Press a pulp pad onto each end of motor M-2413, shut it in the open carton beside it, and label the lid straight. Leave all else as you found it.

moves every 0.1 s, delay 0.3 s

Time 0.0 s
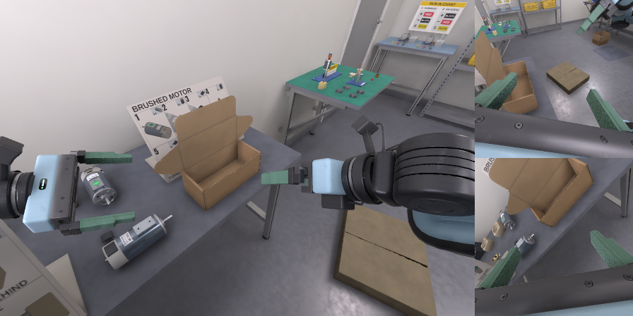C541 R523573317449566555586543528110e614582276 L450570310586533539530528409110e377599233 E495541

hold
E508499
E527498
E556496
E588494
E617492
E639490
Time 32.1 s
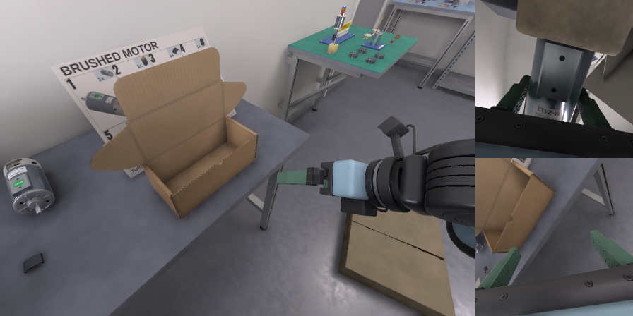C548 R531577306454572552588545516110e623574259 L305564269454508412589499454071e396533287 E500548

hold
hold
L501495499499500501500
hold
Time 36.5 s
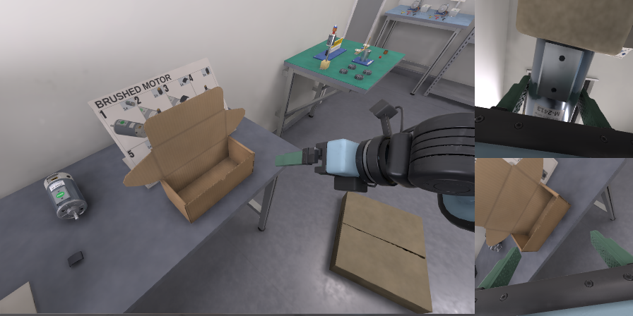C548 R531576316454571554588544517110e624569266 L306546278454509412589500454071e400527292 E500548

R502486500499500500500e500476490 L502480500498500501500e493489487
R502493500e500480488 L502487500e490495485
R501500499498500501500e500490492 L501495501498500500500e492502490
R501503499e500498497 L501499501498500500500e497505497
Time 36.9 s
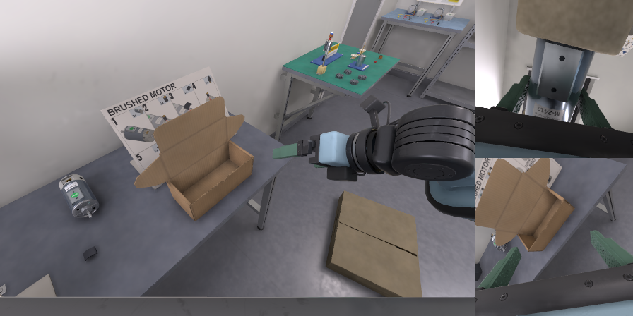C548 R531579324454571553588544517110e624568270 L306549286454509412589500454071e397532294 E500548

hold
R502496500
hold
hold
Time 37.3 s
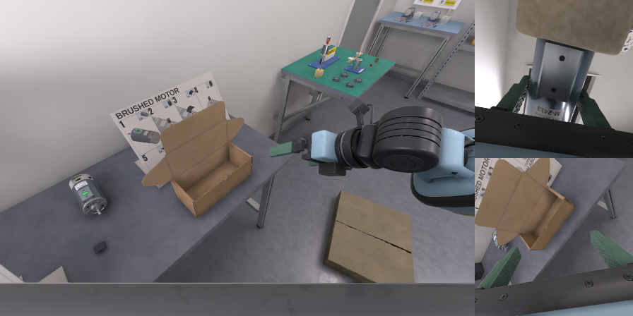C548 R531584328453572551588545516110e624570272 L306554291454507411589499454071e395538296 E500548

B500498502
B501495506
B503492510
B504489515
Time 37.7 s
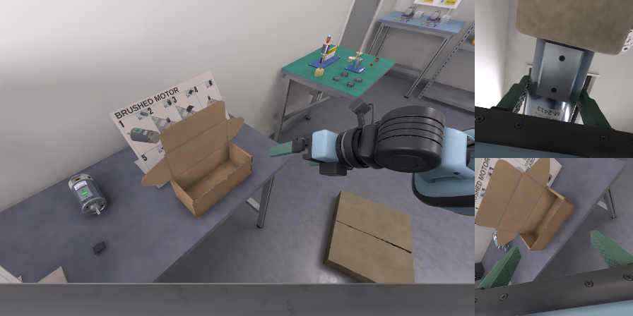C548 R531583328453572552588545516110e624570272 L306553291454508412589499454071e394538296 E500548

B505485519
B506481524
B507478528
B508476531
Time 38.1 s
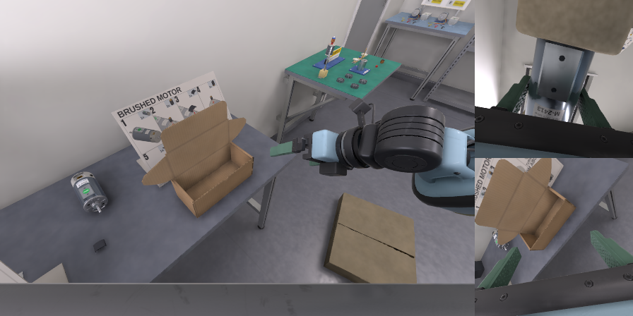C548 R531583328453572552588545516110e625570273 L306553291454508412589499454071e395537295 E500548

B509473534
B510471538
R502500500 B511469541
B512467543
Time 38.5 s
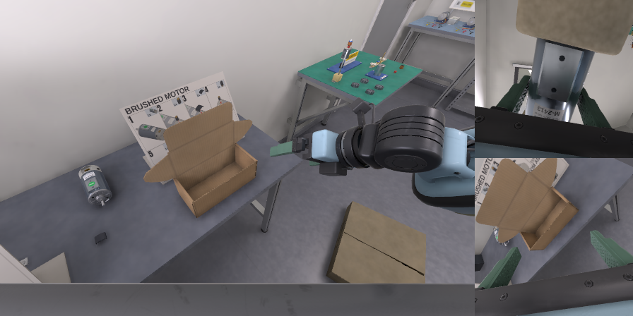C548 R531583328453572552588545516110e625570274 L306553291454508412589499454071e395537295 E500548

B512465545
B513463547
B513463548
B513463549
